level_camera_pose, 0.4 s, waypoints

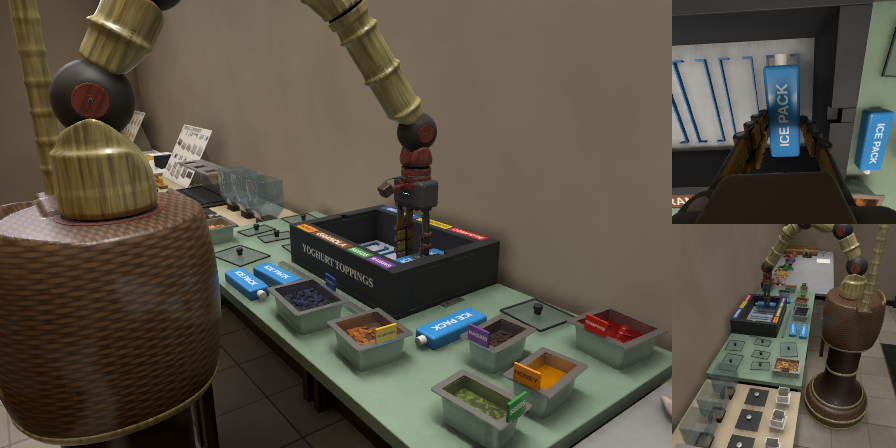R 162 410 1073, -1 100 0, 55 1 -84, 49. Base. Camera 491, -1 29 96, 100 3 0
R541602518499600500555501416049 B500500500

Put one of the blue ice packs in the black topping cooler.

R541608518500600500555500416036
